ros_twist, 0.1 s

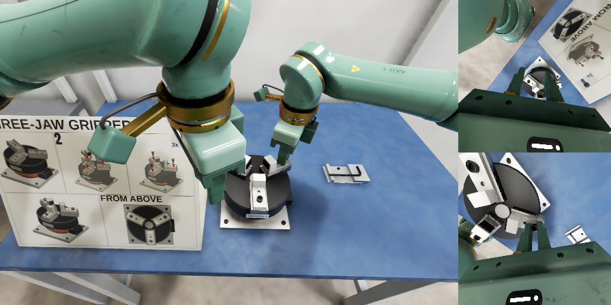R 478 -124 136, 0 0 -100, 87 -50 0, 12. L 320 32 260, 0 0 -100, 88 48 0, 39. Base. Camera 147 1 510, 68 1 -74, 1 -100 0

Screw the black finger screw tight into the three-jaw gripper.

right_twist: {linear: {x: 0.000, y: 0.000, z: 0.000}, angular: {x: -0.01, y: 0.00, z: 0.03}}
right_gripper: {position: 0.026}
left_twist: {linear: {x: 0.000, y: 0.000, z: 0.000}, angular: {x: 0.00, y: 0.00, z: 0.00}}
left_gripper: {position: 0.039}
cmd_vel: {linear: {x: 0.000, y: 0.000}, angular: {z: 0.00}}
